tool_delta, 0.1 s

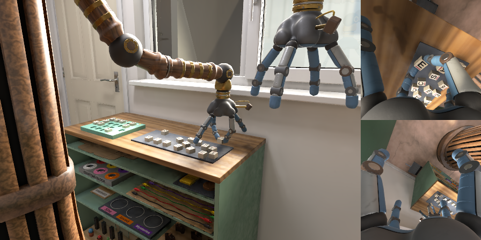R 274 100 578, 0 100 0, -69 0 73, 195, tips 0 -110 179, 109 0 179, 0 109 179, -109 0 179. L 179 368 1037, 0 100 0, 53 0 -85, 28, tips 0 24 179, 139 0 163, 0 -24 179, -140 0 162. Base. Camera 419, 0 26 96, 100 1 0

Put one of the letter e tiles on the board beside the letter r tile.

R500500500500500500500 L494485490500500494485t500497499i496500503m500504498r505500504 B500500500
